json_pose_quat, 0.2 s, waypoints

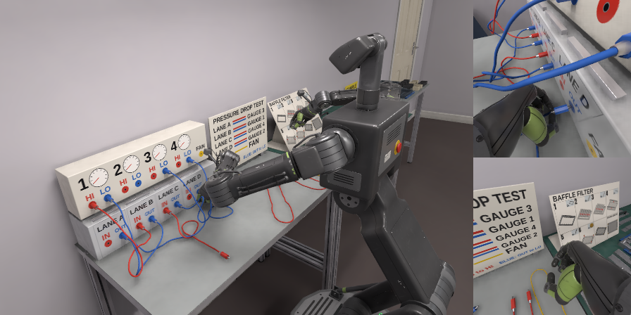R 491 -304 189, 35 47 -81, 71 -69 -9, 4, tips 17 33 107, 18 61 108, 6 43 74, -10 40 66, -22 39 59. L 571 224 25, 47 -23 -85, 1 -97 26, 0, tips 17 -37 106, 19 -54 108, 7 -45 63, -10 -43 56, -22 -42 51. Base. Camera -333 972 738, 62 -66 -42, -74 -66 -6
{"right": {"position": [0.491, -0.304, 0.189], "rotation": [0.158, -0.882, -0.358, -0.261], "gripper": 0.004, "thumb": [0.017, 0.033, 0.107], "index": [0.018, 0.061, 0.108], "middle": [0.006, 0.043, 0.074], "ring": [-0.010, 0.040, 0.066], "little": [-0.022, 0.039, 0.059]}, "left": {"position": [0.571, 0.224, 0.025], "rotation": [0.127, 0.962, 0.035, 0.241], "gripper": 0.000, "thumb": [0.017, -0.037, 0.106], "index": [0.019, -0.054, 0.108], "middle": [0.007, -0.045, 0.063], "ring": [-0.010, -0.043, 0.056], "little": [-0.022, -0.042, 0.051]}, "base": [0.000, 0.000, 0.000]}

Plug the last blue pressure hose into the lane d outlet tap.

{"right": {"position": [0.491, -0.305, 0.188], "middle": [0.006, 0.043, 0.075], "little": [-0.021, 0.039, 0.059]}, "left": {"position": [0.574, 0.220, 0.031], "rotation": [0.128, 0.961, 0.034, 0.242], "thumb": [0.019, -0.046, 0.102], "index": [0.020, -0.046, 0.103], "middle": [0.007, -0.044, 0.063], "ring": [-0.011, -0.043, 0.056]}}
